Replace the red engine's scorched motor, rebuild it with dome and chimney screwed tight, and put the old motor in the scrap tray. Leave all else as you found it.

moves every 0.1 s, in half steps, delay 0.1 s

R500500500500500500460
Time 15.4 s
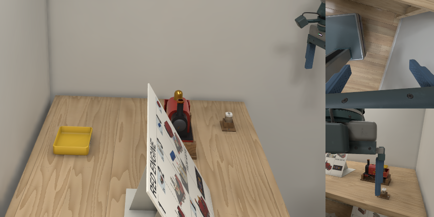C524 R616627603500600500466500594110e637517535

R482500493500520500460
R452498482500550500460
R421498471500578500460
R403498466500594500466
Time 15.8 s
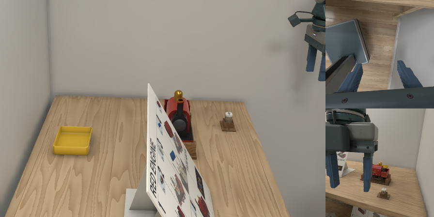C524 R608627600500600500495500600035e634517533

R397498463500602500500
R397496463500606500500
R397496463500606500500
R396496462500606500500
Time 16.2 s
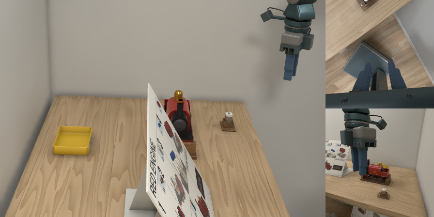C524 R587626593500600500563500578031e625518530

R396498462499606501500
R397498463499606501500
R397498463500606500500
R396498462500606500500
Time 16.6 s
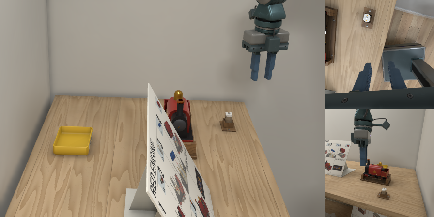C524 R567626585500600500599500516031e614521527

R396496462501606501500
R397496463501606501500
R397498463500606500500e438530479
R397500463500606500500
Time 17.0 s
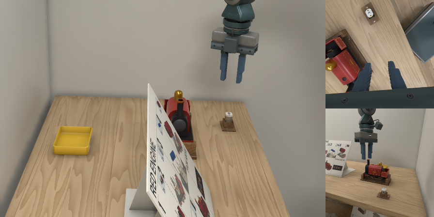C524 R545625577500600500584500445031e601526522

R397498463500606500500
R396496462501606501500
R406498466501596501500
R423498472501580501500
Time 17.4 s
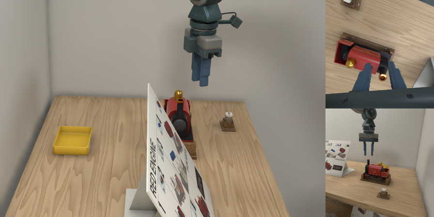C524 R525625570500600500527500404031e587535516

R449498482500552500500
R477500491500524500500
R496500499
hold
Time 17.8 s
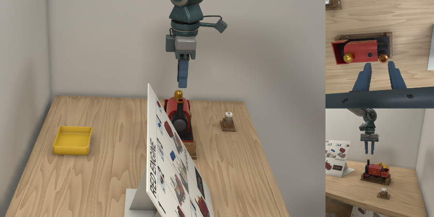C524 R518624568501600500503500400031e583539514

hold
R499524493500522500500
R499548487500542500500
R497562486500540500500
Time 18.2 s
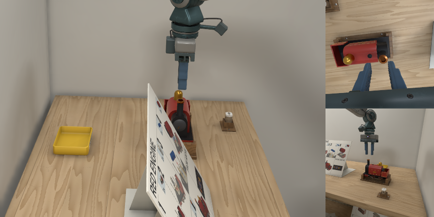C524 R518629567501600500490500401031e581540513

R499558493501524501500
R500552497
R500544500
R500528500
